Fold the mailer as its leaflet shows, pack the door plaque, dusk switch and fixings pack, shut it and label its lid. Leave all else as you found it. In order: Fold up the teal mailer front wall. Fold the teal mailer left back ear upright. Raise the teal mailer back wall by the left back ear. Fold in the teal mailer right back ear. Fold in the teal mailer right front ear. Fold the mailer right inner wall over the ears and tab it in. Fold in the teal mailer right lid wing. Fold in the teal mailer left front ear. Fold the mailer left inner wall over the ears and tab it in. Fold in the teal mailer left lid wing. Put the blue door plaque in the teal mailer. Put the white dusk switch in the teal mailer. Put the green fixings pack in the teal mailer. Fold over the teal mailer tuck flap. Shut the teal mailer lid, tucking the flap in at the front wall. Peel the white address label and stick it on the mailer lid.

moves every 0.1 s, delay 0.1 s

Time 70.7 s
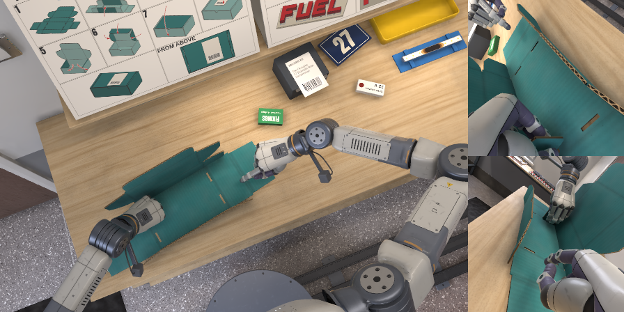C576 R514823322476597493407475473000t533579595i529610622m505540565r490537560l478538555e613748304 L436829291476596517415488449000t515462624i517449625m505451623r488453620l478454608e390765202

hold
hold
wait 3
L495518500494499499500
L495518500492499498500
L495518500491499497500
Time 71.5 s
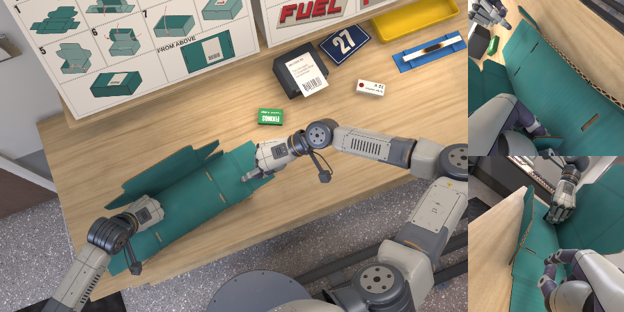C576 R514823322476597493407475473000t533578594i529609622m505540564r490538559l478538554e613748304 L436829291478596515415488449000t515462624i517449625m505451623r488453620l479454607e390765203

hold
L495519499
hold
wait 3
L495518499493499498500
L495518499492499497500
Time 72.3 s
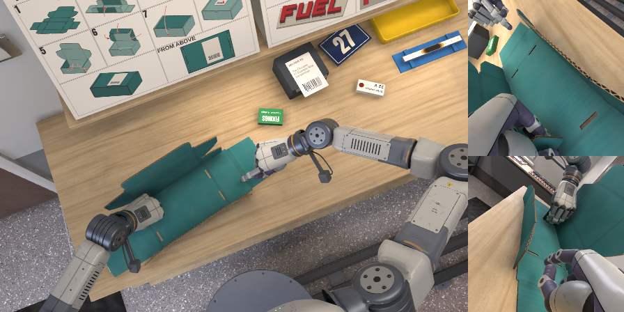C576 R514823322476597493407475473000t533578594i529609622m505540564r490538559l478538554e613748304 L436829291479597512414488450000t515462624i517449625m505451623r488453620l479454607e390765204

hold
L495519499
hold
hold
hold
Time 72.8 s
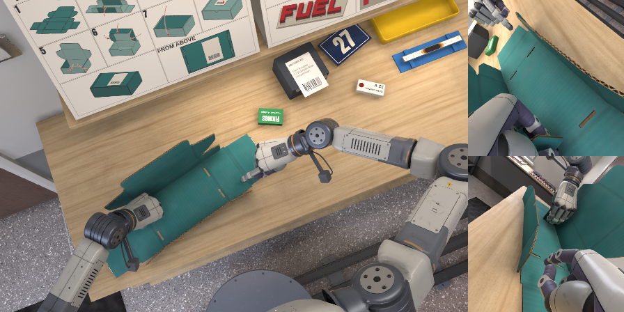C576 R515823322476597493407475473000t533578594i529609622m505540564r490538559l478538554e613748304 L436829291481598510414488450000t515462624i517449625m505451623r488453620l479454607e390765205

R492503519499499501500
R486504534499497502500
R482505543498497503500e472516514
R482506543498497503500e469514515
R483505543499497504500e468514514
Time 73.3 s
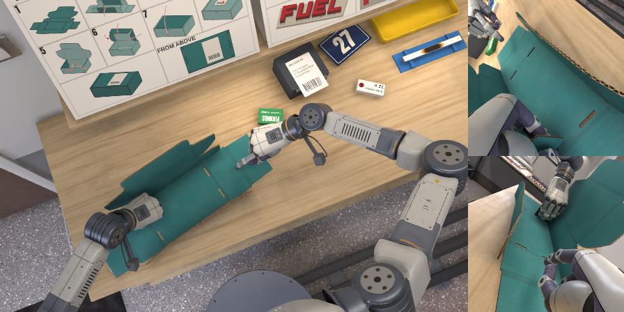C576 R510824334473596491409471471000t533578594i529609622m505540564r490538559l478538554e607753307 L436829291481598510414488450000t515462624i517449625m505451623r488454620l479454607e390765205

R483506543499496503500e464514514
R481505541499497503500e460513514
R477505539499498502500e457511513
R472504527e462507511
R468503514
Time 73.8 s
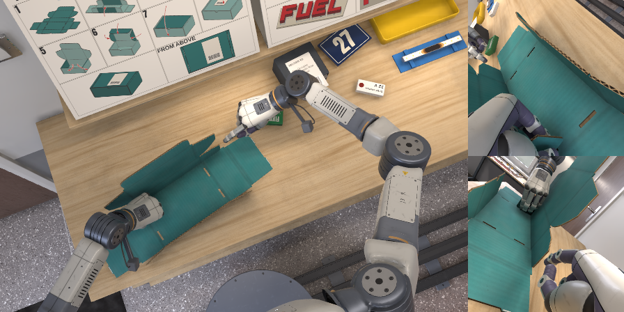C576 R501826352468594487412466467000t533578594i529609622m505540564r490538559l478538554e588759314 L436829291481598510414488450000t515462624i517449625m505451623r488454620l479454607e390765205

R466502496500501500500
R469503484500502500500
R488503480500503500500
R508503482501505501500
R518503482501506502500e538495489
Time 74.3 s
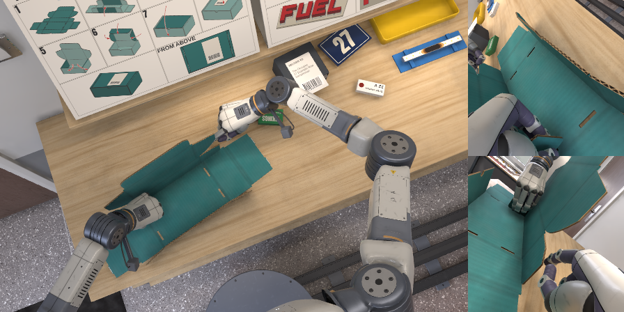C576 R490826347468594489411466469000t533578594i529609622m505540564r490538559l478538554e581762316 L436829291481598510414488450000t515462624i517449625m505451623r488454620l479454607e390765205

R516503479501506502500
R509503476501506502500
R503504473501506501500
R496503474501505501500i501500500
R491503474501505502500
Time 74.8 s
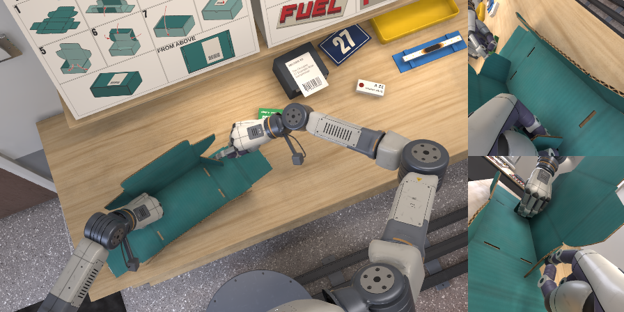C576 R496826335464593495409464478000t533578594i528610621m505540564r490538559l478538554e598760310 L436829291481598510414488450000t515462624i517449625m505451623r488454620l479454607e390765205

R484503477501505502500
R479503481501505502500
R473502487501506502500i502501499e490499506
R471502493501506501500
R470501501501506501500i501502499
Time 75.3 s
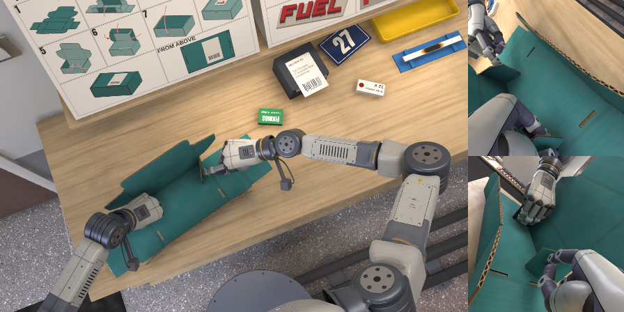C576 R487827325460592501409461486000t533578594i529608622m505540564r490538559l478538554e600760309 L436829291481598510414488450000t515462624i517449625m505451623r488453620l479454607e390765205

R472502507501506502500
R481502508501504501500
R493503505
R508502501499498499500
R520503498498495499500i499502500
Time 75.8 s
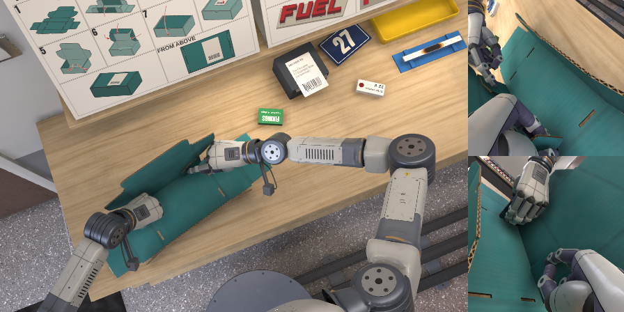C576 R479827326459591505409460491000t533578594i530610621m505540564r490538559l478538554e592759313 L436829291481598510414488450000t515461624i517449625m505451623r488454620l479454607e390765205

R526502501497493499500
R526502508497492498500
R523501517498491497500
R520500521498491496500i500499500
R521495518498491494500i500498500e503487506
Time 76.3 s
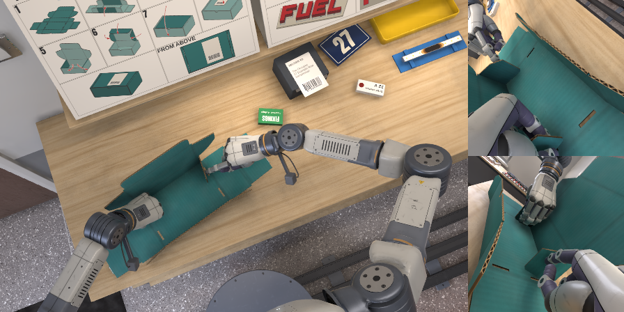C576 R492826328462592497410462480000t533578594i529612621m505540564r490538559l478538554e600761308 L436829291481598510414488450000t515461624i517449625m505451623r488454620l479454607e390765205

R524488512499491492500
R526485509499491491500
R524485507499492491500
R515492506499495494500
hold
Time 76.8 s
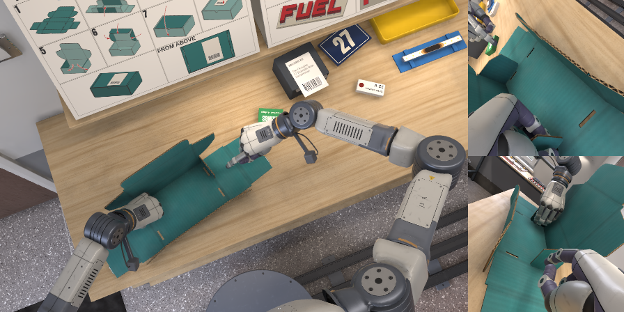C576 R505820332474596491409473468000t533578594i529609621m505540564r490538559l478538554e603753310 L436829291481598510414488450000t515461624i517449625m505451623r488454620l479454607e390765205

hold
R497502503
R497502503500500499500
hold
hold
hold
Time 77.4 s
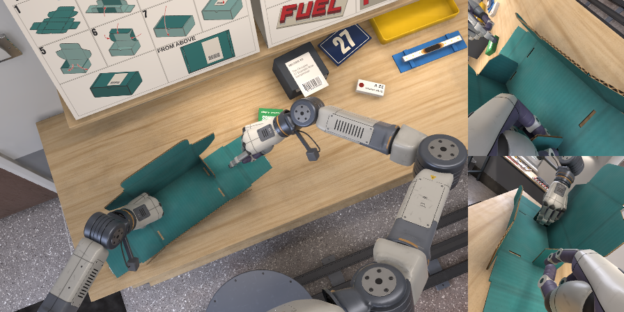C576 R506819332476597491409474467000t533578594i529610621m505540564r490538559l478538554e604751310 L436829291481598510414488450000t515461624i517449625m505451623r488454620l479454607e390765205

R513497495500499499500
R528493488500499498500
R536492483500499498500
R532496481500500498500
R524507476500503498500
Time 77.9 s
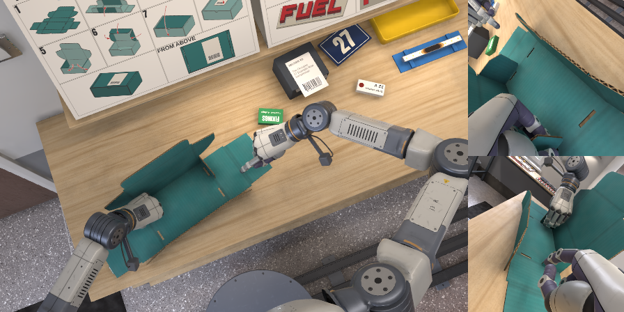C576 R516817327478597492409476466000t533578594i529610621m505540564r490538559l478538554e612747306 L436829291481598510414488450000t515461624i517449625m505451623r488454620l479454607e390765205

R515518470500506499500
R507525467499508500500e514494488
R501526469499508501500
R489526473499508502500
R480525479499506502500
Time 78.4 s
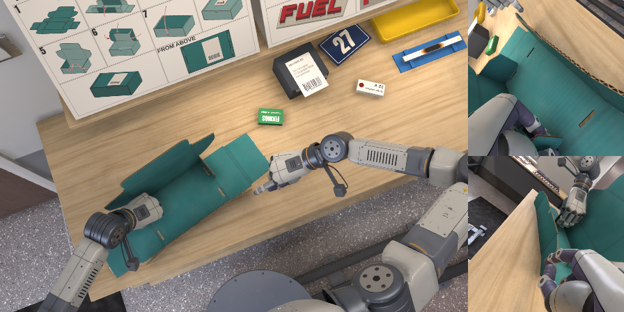C576 R524824312478597494406477475000t533578594i529610621m505540564r490538559l478538554e621743299 L436829291481598510414488450000t515461624i517449625m505451623r488454620l479454607e390765205

R480517499499501502500
R487507520499497502500
R489500531499495503500
R487499530499494503500
R482499526499493502500
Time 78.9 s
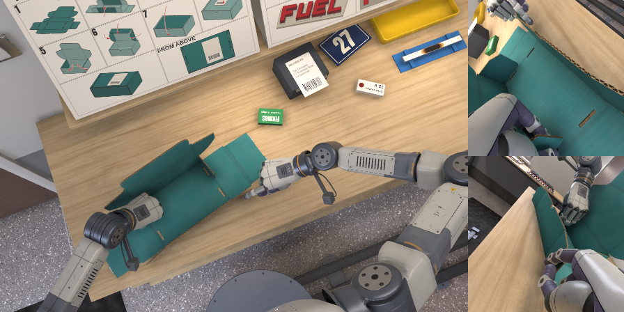C576 R517830312473596493407472476000t533578594i529610621m505540564r490538559l478538554e617750301 L436829291481598510414488450000t515461624i517449625m505451623r488454620l479454607e390765205

R477499524499493502500
R473499519499493502500i499500500e475512514
R470500514499494502500e474511514 L496518498
R469501508499493502500e473511513
R469501502498493502500i498502500
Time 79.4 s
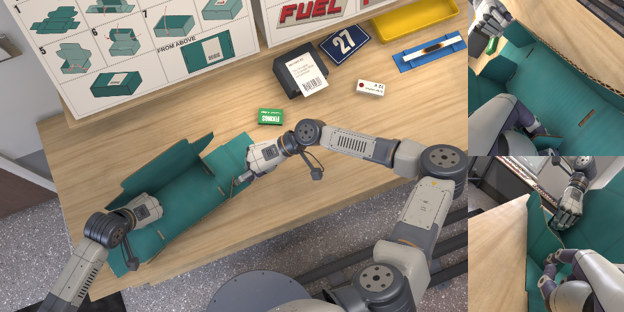C576 R506829322470595488412468465000t533578594i530607622m505540564r490538559l478538554e605757307 L436829291481598510414488450000t515461624i517449625m505451623r488454620l479454607e390765205

R470502495498493502500
R472503489499493503500i499503499
R476505482499493503500i500504499
R482507478498492502500
R490507475498492502500i501504499
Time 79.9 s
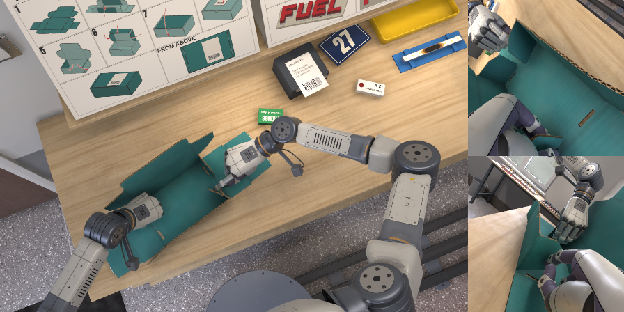C576 R493830317467593483419463455000t533578594i527609622m505540564r490538559l478538554e594763310 L436829291481598510414488450000t515461624i517449625m505451623r488454620l479454607e390765205

R496507476498492502500i501503499
R499505484i501501499e500502499
R499503496
R499500514500503499500i502500499
R499497527501506498500
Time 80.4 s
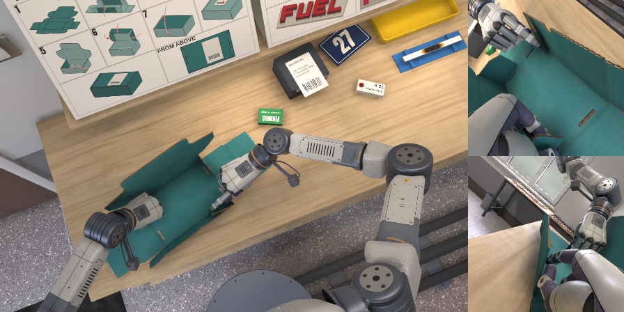C576 R491831307467592477424460448000t533578594i528612621m505540564r490538559l478538554e592765309 L436829291481598510414488450000t515461624i517449625m505451623r488454620l479454607e390765205

R505496533502507496500i501499500
R512496531502507495500
R520497526502507495500i500498501
R525496518503506494500e521481499
R528492503505500491500e522475501
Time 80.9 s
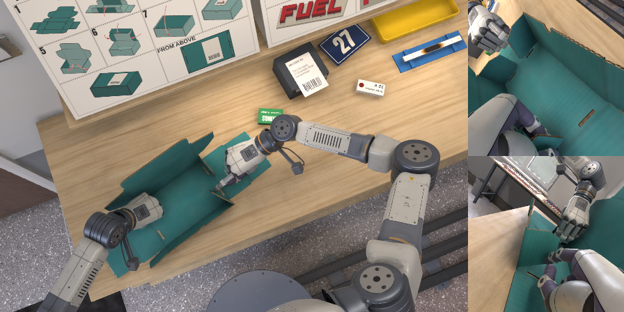C576 R496829320470594484417466456000t533578594i529611620m505540564r490538559l478538554e596761310 L436829291481598510414488450000t515461624i517449625m505451623r488454620l479454607e390765205

R529487487506493489500e521472501
R525488472505493491500e523475497
R516492463502497494500
R498498463501499496500
R481500472
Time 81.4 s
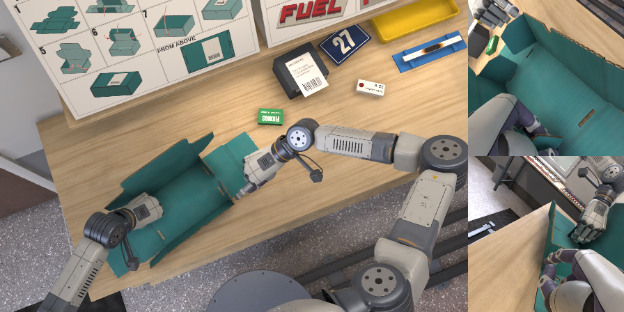C576 R510824312484598491415481450000t533578594i529610621m505540564r490538559l478538554e607750309 L436829291481598510414488450000t515461624i517449625m505451623r488454620l479454607e390765205

R477498490
R482495505
R487494514
R489495515
Ri499500500
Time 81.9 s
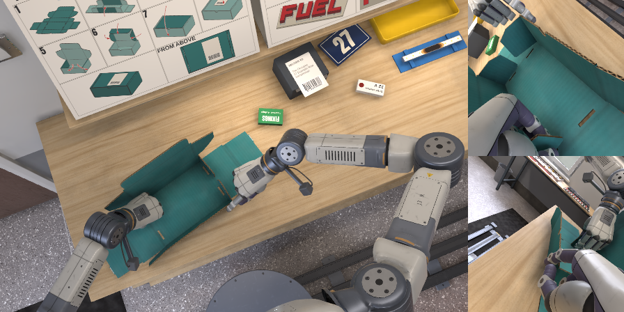C576 R503822306485599491415483450000t533578594i529610621m505540564r490538559l478538554e603751311 L436829291481598509414488450000t515461624i517449625m505451623r488454620l479454607e390765205

R498501503
R501503499
R503503498
R508501499
R514497502
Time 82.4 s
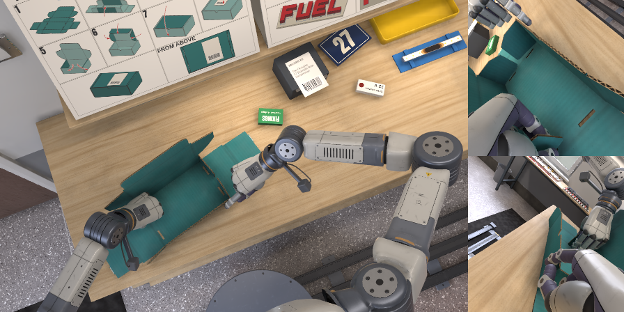C576 R502821307485599491415483450000t533578594i528610621m505540564r490538559l478538554e602751311 L436829291481598509414488450000t515461624i517449625m505451623r488454620l479454607e390765205

R519491512500501499500
R521488524501501498500
R517489532501501497500
R509493537501500497500e499491504
R500498540501499497500
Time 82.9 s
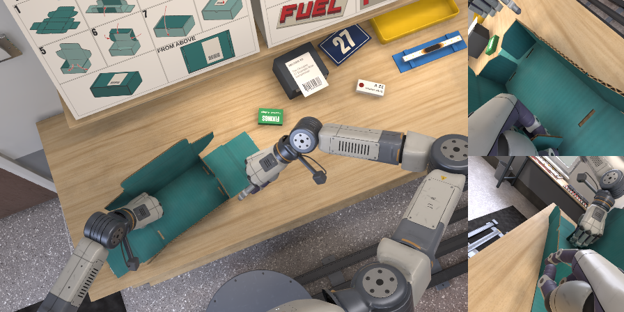C576 R512817314487599493414485450000t533578594i528610621m505540564r490538559l478538554e609746309 L436829291481598509414488450000t515461624i517449625m505451623r488454620l479454607e390765205

R492501542500497497500
R488503543500497498500
R488504542501497498500
R492504528
R495502513
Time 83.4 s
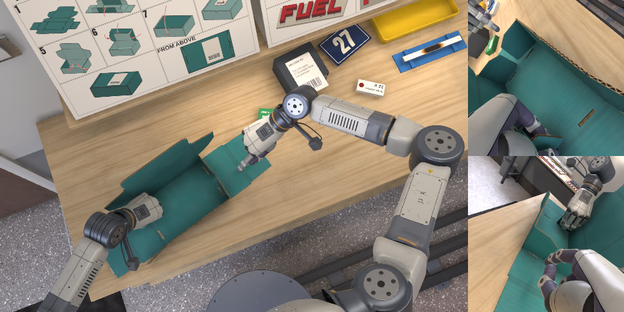C576 R510816334491599494416489447000t533578594i528610621m505540564r490538559l478538554e599748314 L436829291481598509414488450000t515461624i517449625m505451623r488454620l479454607e390765205

hold
hold
hold
Rt500499502
Rt499485515i496499501m500500502
Rt494456530i491498502m501501505r500500502l501500501
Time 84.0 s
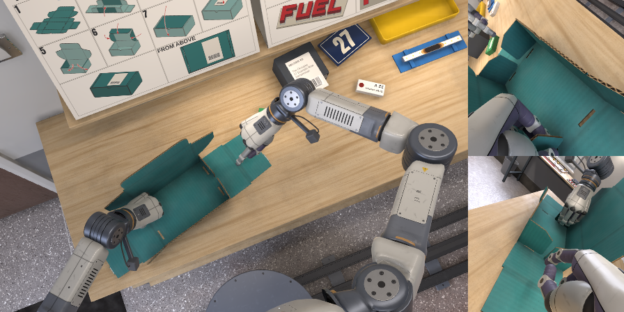C576 R509816336491599494416490447000t533578595i528610621m505540564r490538559l478538554e597748315 L436829291481598509414488450000t515461624i517449625m505451623r488454620l479454607e390765205

Rt489429529i491496503m501502507r500501503l501500502
Rt486431516i492496502m501501506r500502506l501501504
Rt487449500i494497501m500502505
Rt492473495m500502504l500501503
hold
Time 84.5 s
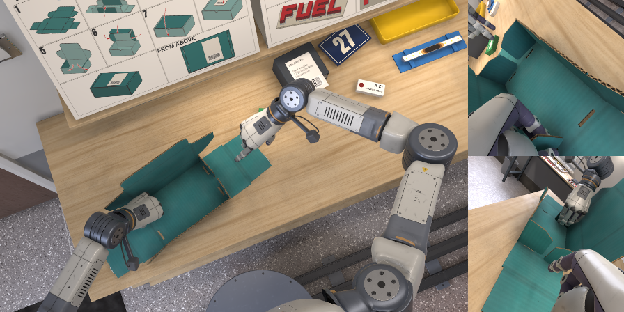C576 R509816336491599494416490447059t519500626i517606624m506542572r490539564l479538558e597748315 L436829291481598509414488450000t515461624i517449625m505451623r488454620l479454607e390765205

Rr500501501
Rt499503501i500498501
R498504503500502500500t500515501i500488502
R497508504500506500500t500516500i500488501
R497510505499508500500i500487497
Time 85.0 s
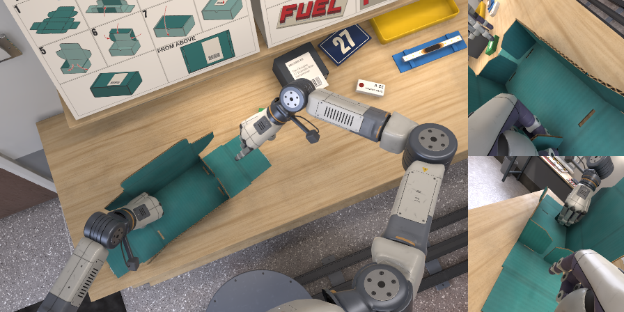C576 R509816336491599495416490447064t515493624i515601625m506544574r490540566l478539559e598748315 L436829291481598509414488450000t515461624i517449625m505451623r488454620l479454607e390765205

R496510506499509500500t500507494i500490491
R496510506500509500500t501510487i501487482
R497511505500509499500t501510484i501489485
R497511505500509499500t501510487i501496492e502499499
R497510505500509500500t500505494i501497498e502498500
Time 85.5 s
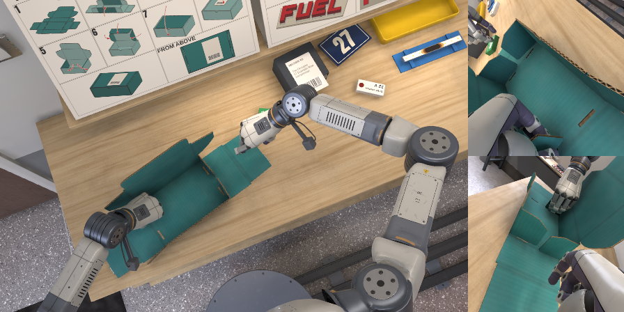C576 R508821338490599496409490461032t516513613i516578609m506544574r490540566l478539559e599749314 L436829291481598509414488450000t515461624i517449625m505451623r488454620l479454607e390765205

R496510505500507500500t500503498i500498500
R497511504500505500500t500502499i500498499
R498511503t500501500i500499500
R498511503t500502499i500497499
R498511503t500504500i501494499m500500497r500500498l501501498
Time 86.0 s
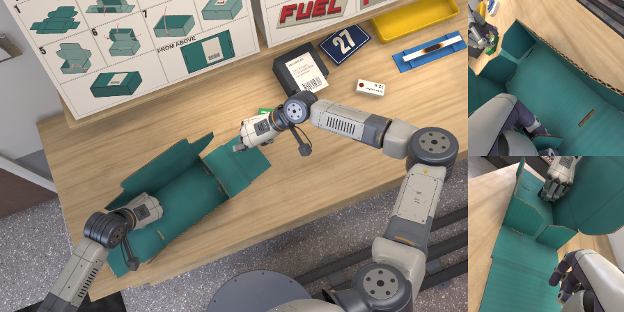C576 R508825339490599497405490471025t516519606i516575607m506544574r490540566l478539559e599750314 L436829291481598509414488450000t515461624i517449625m505451623r488454620l479454607e390765205

R498511502t500499500i500500501m500499500r500500501l501500500
R498508502t500499501i500502501m500500501r500500501
Rt500498500
hold
R498502502
